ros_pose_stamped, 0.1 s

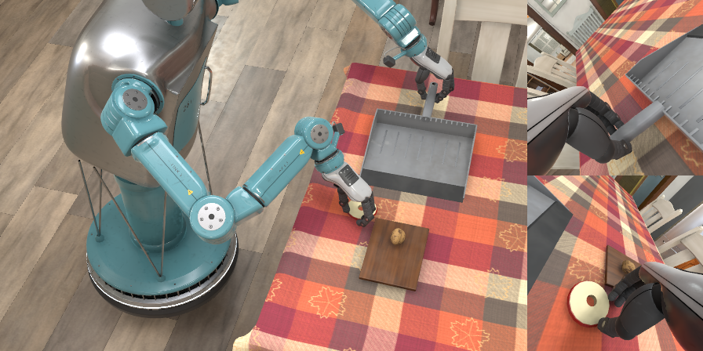R 639 -209 21, 1 0 -100, 90 -44 1, 30, tips 15 24 125, 21 70 125, 4 69 125. L 750 186 55, 2 0 -100, -100 0 -2, 17, tips 15 -26 125, 21 -58 125, 4 -58 126. Camera 838 -1346 1368, -23 65 -73, 96 29 -5
right_pose: {position: {x: 0.6390, y: -0.2085, z: 0.0207}, orientation: {x: 0.850, y: 0.527, z: 0.005, w: 0.005}}
right_gripper: {position: 0.0302}
right_thumb: {thumb_x: 0.0151, thumb_y: 0.0242, thumb_z: 0.1245}
right_index: {index_x: 0.0210, index_y: 0.0695, index_z: 0.1252}
right_middle: {middle_x: 0.0042, middle_y: 0.0693, middle_z: 0.1254}
left_pose: {position: {x: 0.7501, y: 0.1862, z: 0.0551}, orientation: {x: -0.707, y: 0.707, z: -0.006, w: 0.006}}
left_gripper: {position: 0.0171}
left_thumb: {thumb_x: 0.0152, thumb_y: -0.0261, thumb_z: 0.1247}
left_index: {index_x: 0.0209, index_y: -0.0579, index_z: 0.1253}
left_middle: {middle_x: 0.0041, middle_y: -0.0584, middle_z: 0.1256}

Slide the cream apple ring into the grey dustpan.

right_pose: {position: {x: 0.6458, y: -0.1839, z: 0.0207}, orientation: {x: 0.861, y: 0.508, z: 0.005, w: 0.005}}
right_gripper: {position: 0.0296}
right_thumb: {thumb_x: 0.0157, thumb_y: 0.0243, thumb_z: 0.1245}
right_index: {index_x: 0.0210, index_y: 0.0697, index_z: 0.1256}
right_middle: {middle_x: 0.0043, middle_y: 0.0694, middle_z: 0.1254}
left_pose: {position: {x: 0.7500, y: 0.1862, z: 0.0551}, orientation: {x: -0.707, y: 0.707, z: -0.006, w: 0.006}}
left_gripper: {position: 0.0022}
left_thumb: {thumb_x: 0.0163, thumb_y: -0.0408, thumb_z: 0.1213}
left_index: {index_x: 0.0204, index_y: -0.0489, index_z: 0.1225}
left_middle: {middle_x: 0.0043, middle_y: -0.0526, middle_z: 0.1233}
